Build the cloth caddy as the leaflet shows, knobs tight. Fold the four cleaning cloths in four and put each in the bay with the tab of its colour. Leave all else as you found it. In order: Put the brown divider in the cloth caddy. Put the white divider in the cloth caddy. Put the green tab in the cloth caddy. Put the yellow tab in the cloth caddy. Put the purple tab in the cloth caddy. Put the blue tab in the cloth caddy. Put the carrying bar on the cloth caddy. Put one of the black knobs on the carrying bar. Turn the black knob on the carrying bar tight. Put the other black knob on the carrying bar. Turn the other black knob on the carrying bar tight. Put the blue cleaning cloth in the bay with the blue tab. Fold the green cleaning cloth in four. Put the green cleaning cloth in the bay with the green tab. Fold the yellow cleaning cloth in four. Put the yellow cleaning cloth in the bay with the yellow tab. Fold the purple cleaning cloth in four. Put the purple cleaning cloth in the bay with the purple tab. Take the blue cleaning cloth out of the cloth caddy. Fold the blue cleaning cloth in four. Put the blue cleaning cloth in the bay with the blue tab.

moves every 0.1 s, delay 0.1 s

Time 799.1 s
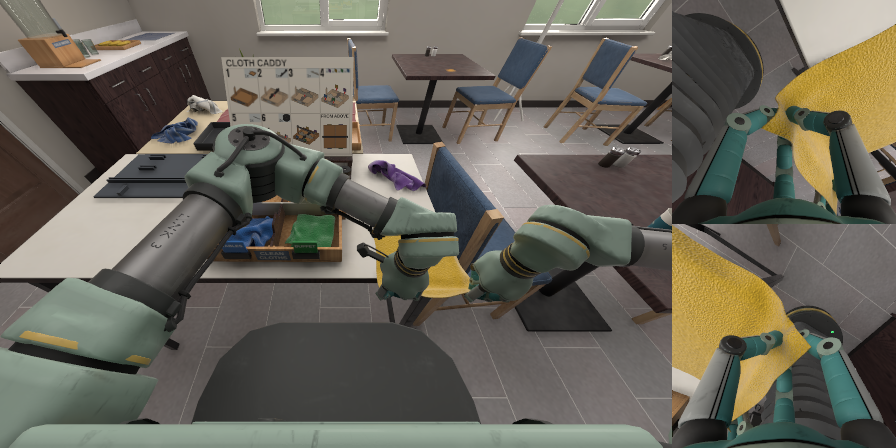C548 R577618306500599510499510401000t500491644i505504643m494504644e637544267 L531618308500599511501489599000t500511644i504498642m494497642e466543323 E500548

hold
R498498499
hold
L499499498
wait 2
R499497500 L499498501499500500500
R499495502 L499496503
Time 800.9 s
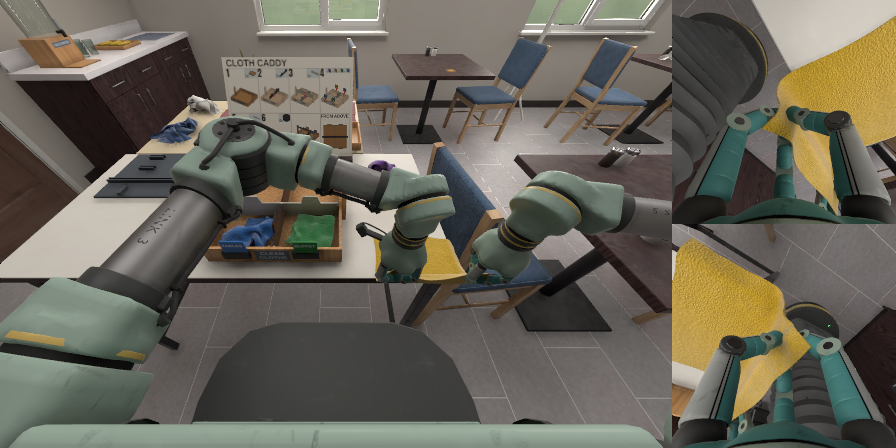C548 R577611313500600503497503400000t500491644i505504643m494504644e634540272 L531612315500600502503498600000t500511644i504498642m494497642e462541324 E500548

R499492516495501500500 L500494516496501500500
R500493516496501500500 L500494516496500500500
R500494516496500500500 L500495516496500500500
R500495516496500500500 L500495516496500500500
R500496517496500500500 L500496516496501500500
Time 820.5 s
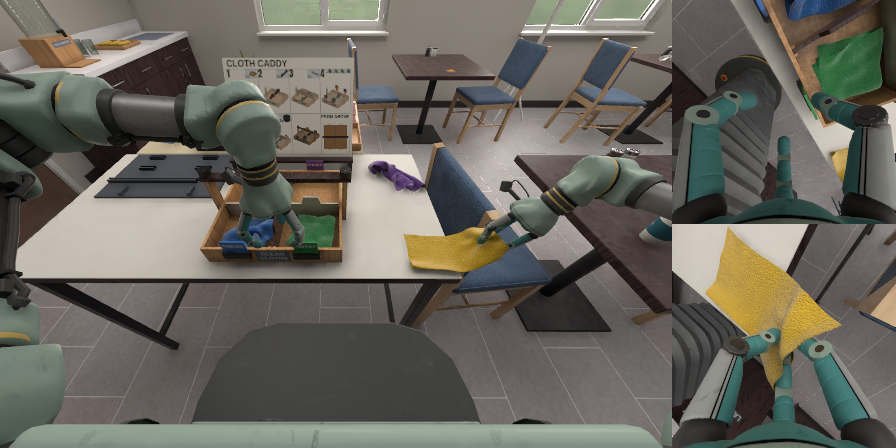C548 R598618343451587502587549497000t500488648i505503649m495503648e635550273 L467592328500600500499500600070t500543646i537479646m463479647e399526312 E500548

R505495498
R503496498
hold
hold
hold
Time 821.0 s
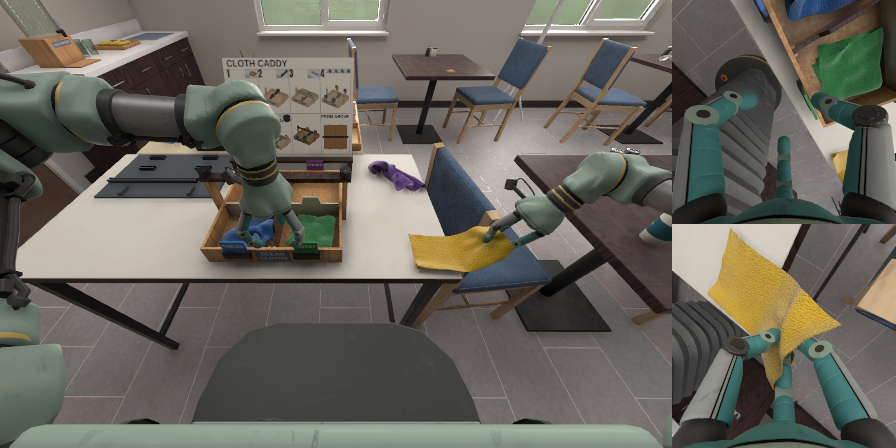C548 R600616343453588502588547497000t500488648i505503649m495503648e636550273 L467592328500600500499500600070t500543646i537479646m463479647e399526312 E500548

R497497499500500498500
R495496499500500497500
R492494499500500495500
R489493500500500494500e496491507
R486492500500500492500
R484491499500500491500
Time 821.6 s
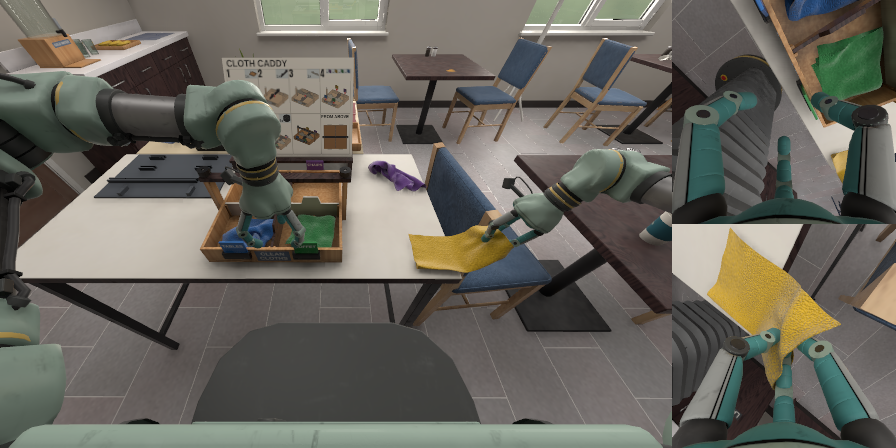C548 R598615343457590501590543497000t500488648i505503649m495503648e635548273 L467592328500600500499500600070t500543646i537479646m463479647e399527312 E500548

R483491499500500490500
R483491499499500489500
R482492500499500488500
R482492500500500487500
R481494500500500487500
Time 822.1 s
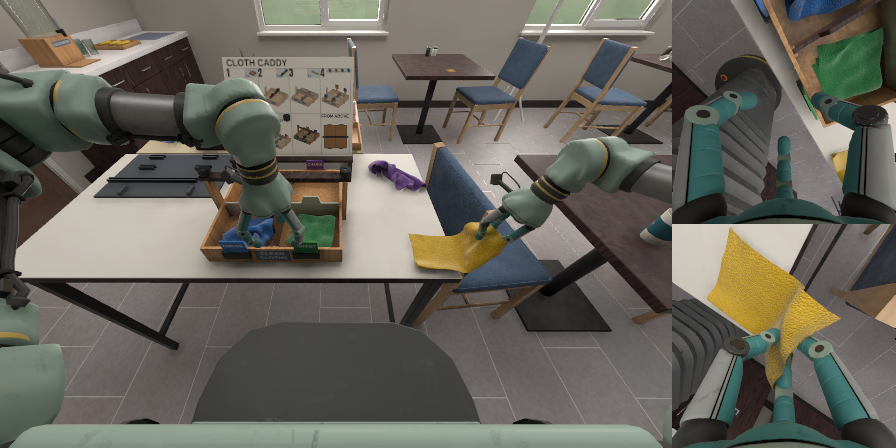C548 R594609341468595501595532496000t500488648i505503649m495503648e634541273 L468587327500600500500500600070t500543646i537479646m463479647e399522311 E500548

R481494499500500486500
R480495500500500486500
R481496500500500486500
R481497500499500486500
R481499500499500486500
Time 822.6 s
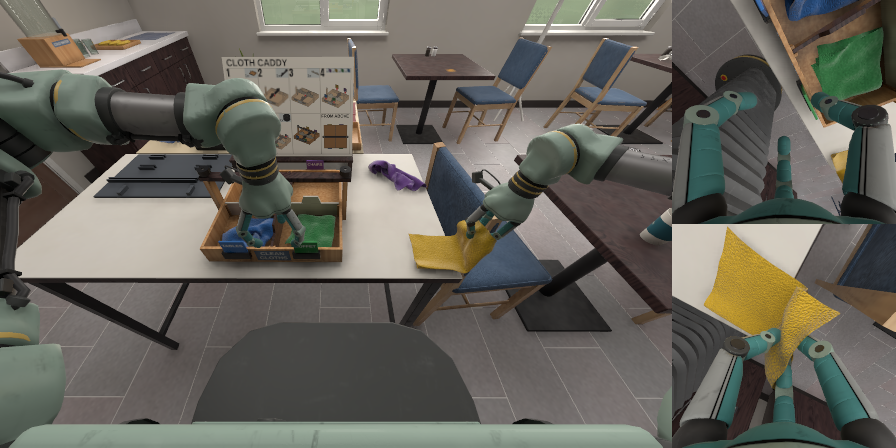C548 R587607341487599501599513496000t500488648i505503649m495503648e629536281 L468587327500600500500500600070t500543646i537479646m463479647e400522311 E500548

R481501500499500487500
R482502500500500488500
R482503500500500488500
R483504499500500488500
R482505499500500488500
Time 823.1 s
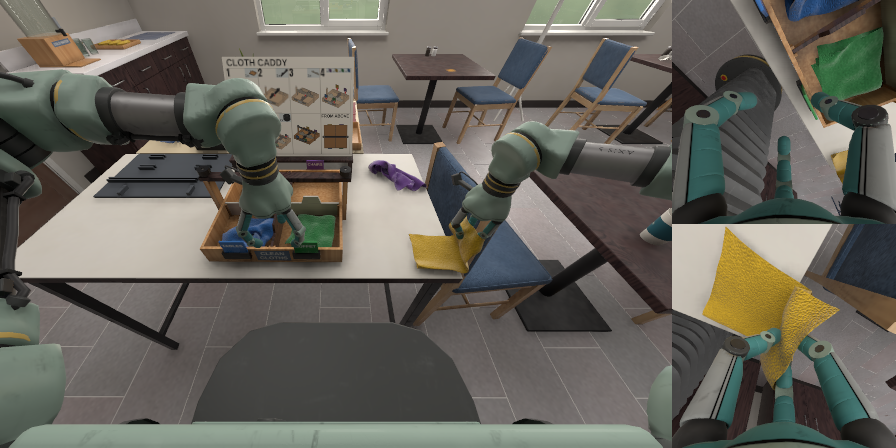C548 R582608341502600500600498496000t500488648i505503649m495503648e624533288 L468587327500600500500500600070t500543646i537479646m463479647e400522311 E500548

R482506499500500489500
R482507499500500489500
R483507500500500489500
R484508499500500490500
R485509500500500491500
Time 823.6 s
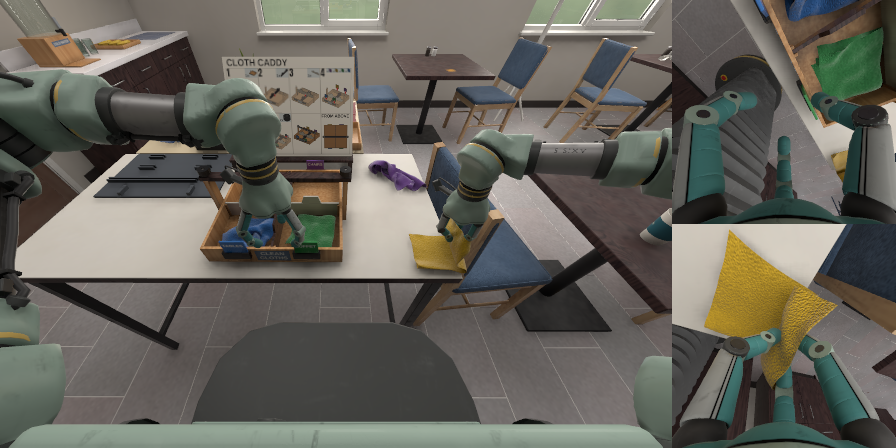C548 R575611342518598499598482496000t500489648i505503649m495503648e614531299 L468587327500600500500500600070t500543646i537479646m463479647e400522311 E500548

R486510499500500491500
R487511499500500492500
R487511499500500492500
R487511499500500492500
R488510499500500492500
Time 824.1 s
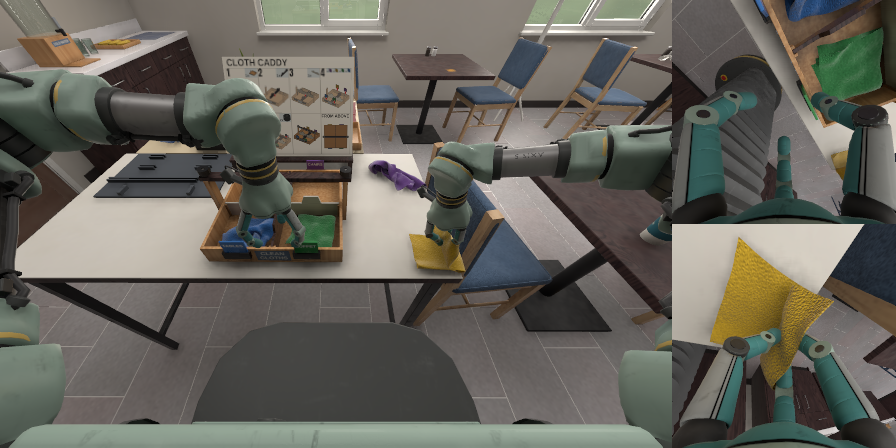C548 R570615342529596499596471496000t500489648i505503649m495503648e606532306 L468587327500600500500500600070t500543646i537479646m463479647e400522311 E500548

R489509499500500493500
R491508499500500494500
R492506499
hold
R497501499500500499500
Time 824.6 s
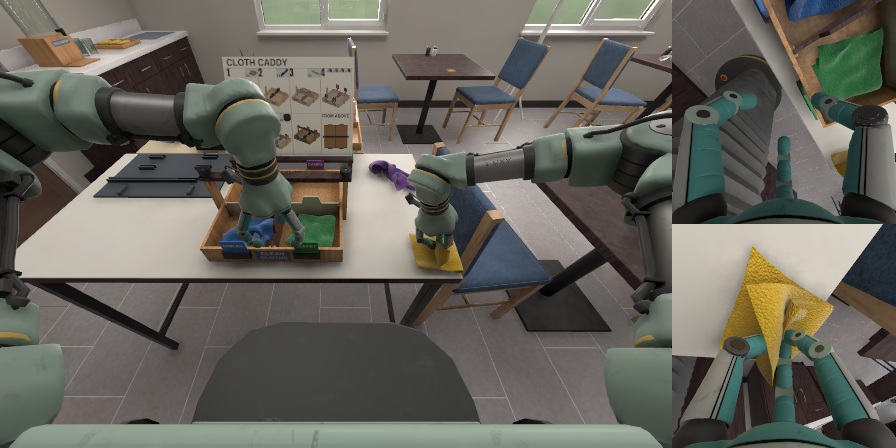C548 R567619342537593499593463496000t500489648i505503649m495503648e600533310 L468587326500600500500500600070t500543646i537479646m463479647e400522311 E500548

hold
R500499499
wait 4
R501499499
hold
hold
hold
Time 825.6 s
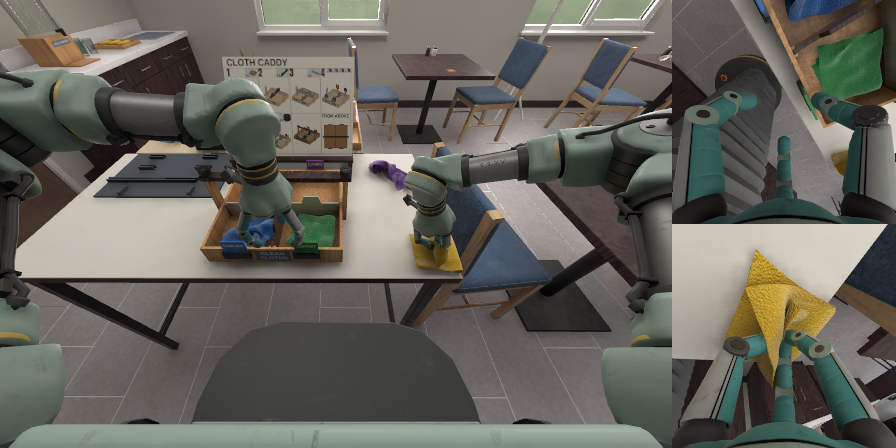C548 R567619342537593499593463496000t500489648i505503649m495503648e600533310 L468587326500600500500500600070t500543646i537479646m463479647e400522311 E500548

R500498499500500501500t500525485m530482475
R499498499500500502500t500519489i476486481m523486482
R498498499500500503500t500510495i490494491m509494492
R498499499500500505500t500499499i505503497m495503498
R498499499500500506500t500502499i503501498m497501498
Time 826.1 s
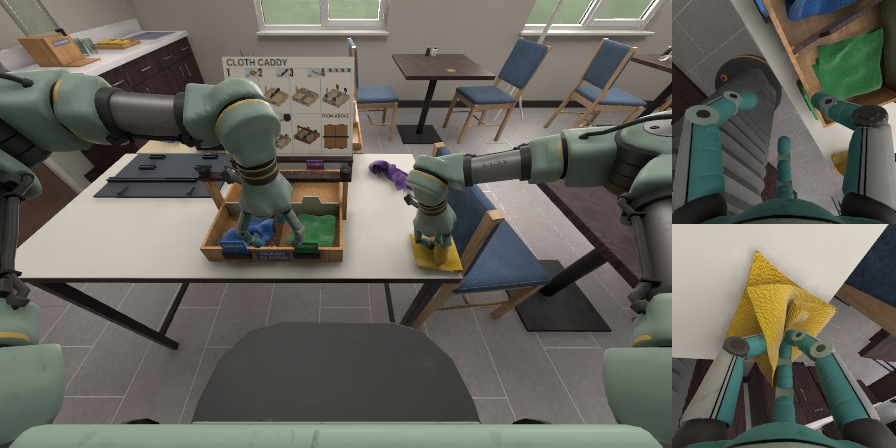C548 R567619342535594499593465496001t500489647i506504648m495504648e600533310 L468587326500600500500500600070t500543646i537479646m463479647e400522311 E500548

R497499499500500507500t500493499i511505498m489505499
R497499499501500508500t500497500i505502500m494502500
R497499499501500508500t500489499i510505500m490505500
R496498499501500509500t500496500i504502501m496502501
R496498499500500510500t500490500i509505500m491505500
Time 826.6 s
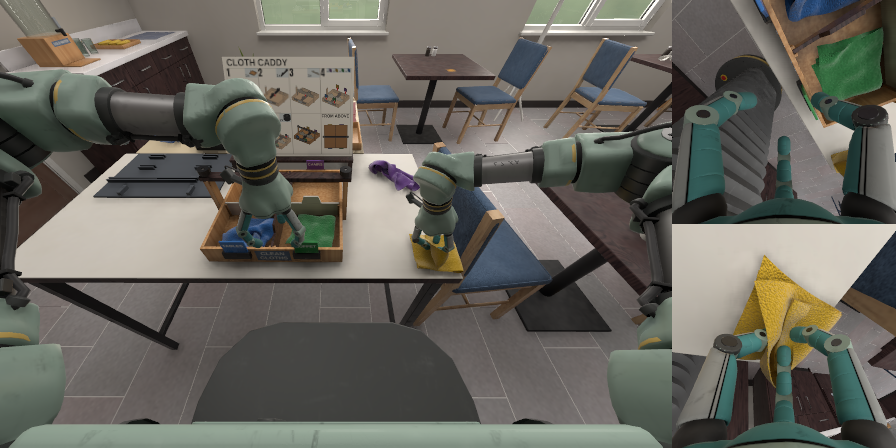C548 R565620342525597499597475496022t500480646i517509646m484509646e605535307 L468587326500600500500500600070t500543646i537479646m463479647e400522311 E500548

R495498499500500510500t500496500i504502500m496502500
R494499499500500510500t500491500i508505500m492505500
R493500499501500510500t500497500i503502500m497502500
R492500499501500510500t500492500i507505500m492505500
R492499499501500510500t500496500i503502500m496502500
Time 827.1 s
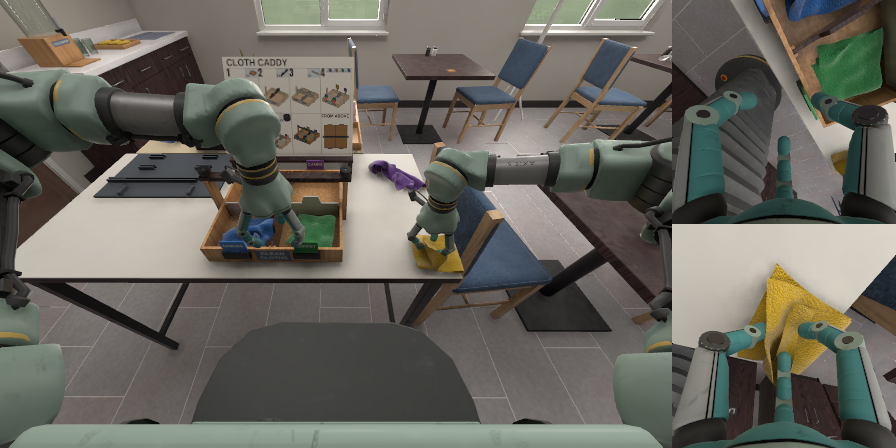C548 R563620342514599499599486496039t500472646i524514647m477514647e609537304 L468587327500600500500500600070t500543646i537479646m463479647e400522311 E500548

R491499499500500510500t500492500i507504500m492504500
R491499499500500510500t500497500i504502500m497502500
R491500499500500510500t500493500i507504500m494504500
R492499499501500509500t500497500i504502500m497502500
R493500499501500508500t500494500i506503500m494503500
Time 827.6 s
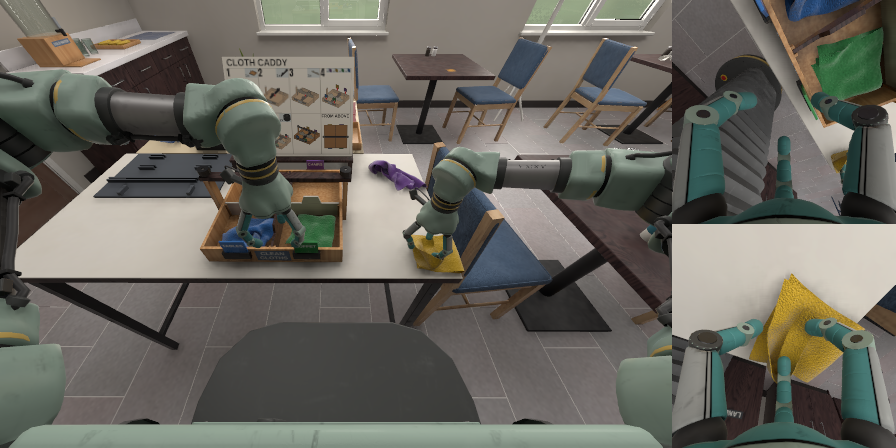C548 R559620342501600500600499496057t500463647i532518647m469518647e613540302 L468587327500600500500500600070t500543646i537479646m463479647e400522311 E500548

R493499499500500508500i503502500m497502500
R494500499500500507500t500495500i504502500m496502500
R494499500500500506500i503502500m497502500
hold
R497499499500500503500t500499500m498501500
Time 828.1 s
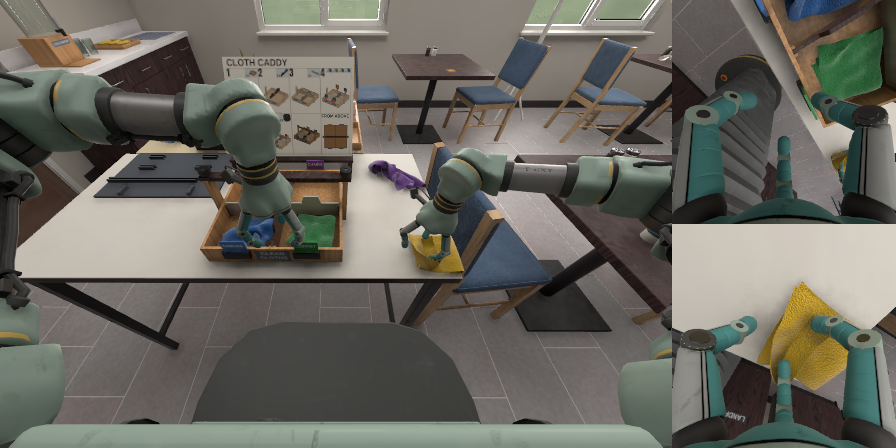C548 R557620342491600500599509496070t500457647i537522647m463521647e615543299 L468587327500600500500500600070t500543646i537479646m463479647e400522311 E500548

hold
hold
hold
R498495499t500499500
R498492499t500498500i501501500m499501500
R497487499
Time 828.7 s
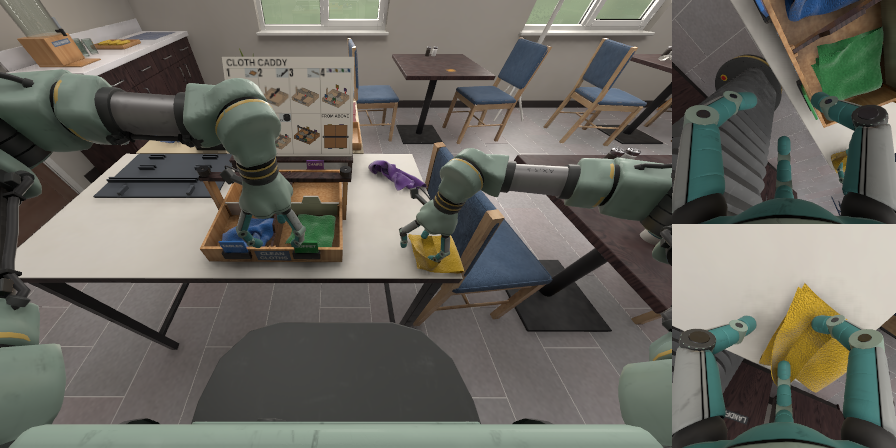C548 R556620342489599500599511496072t500456646i538522647m462522647e616543299 L468587327500600500500500600070t500543646i537479646m463479647e400522311 E500548

R498484499t500498500i502501500m498501500
R500482498
R503481498500500501500
R508484499501500504500
R514487499501500507500
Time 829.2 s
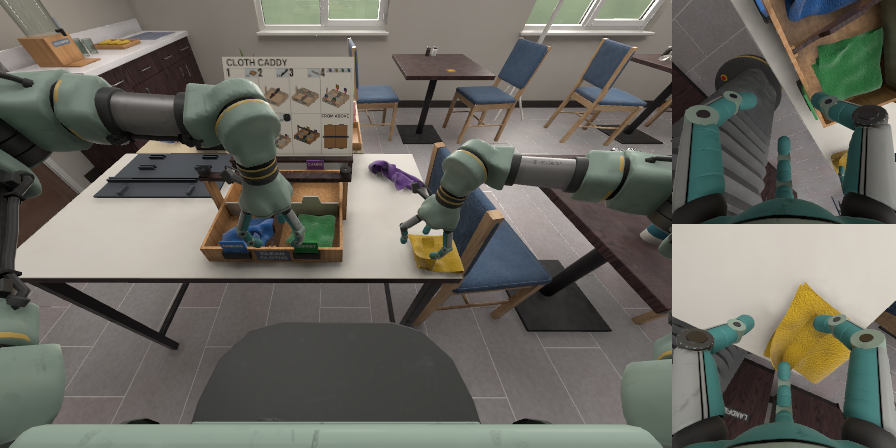C548 R556615342489599500599511496075t500454646i539523647m461523647e617540298 L468587327500600500500500600070t500543646i537479646m463479647e400522311 E500548

R519491498501500510500
R523493498500500511500
R525494498500500511500
R525495498500500511500
R525495499501500511500
